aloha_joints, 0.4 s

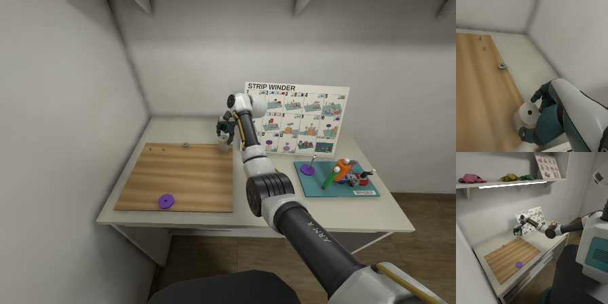R joints 57 -6 56 21 -80 -20, 679 -80 77, -11 18 -98, 86 50 0, 35, tips 15 12 124, 15 81 125, 6 44 74, -10 40 66, -22 39 59. Torso joints 317. Base. Head -8 43. Camera 103 -14 598, 68 -10 -72, -14 -99 1
[0.994, -0.110, 0.979, 0.367, -1.401, -0.349, 0.36, 0.015, 0.012, 0.124, 0.015, 0.081, 0.125, 0.006, 0.044, 0.074, -0.010, 0.040, 0.066, -0.022, 0.039, 0.059, 0.317, 0.000, 0.000, 0.000, -0.141, 0.752]

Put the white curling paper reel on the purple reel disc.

[0.992, -0.110, 0.983, 0.366, -1.401, -0.349, 0.30, 0.015, 0.017, 0.124, 0.015, 0.076, 0.125, 0.006, 0.044, 0.074, -0.010, 0.041, 0.065, -0.021, 0.039, 0.059, 0.317, 0.000, 0.000, 0.000, -0.141, 0.752]
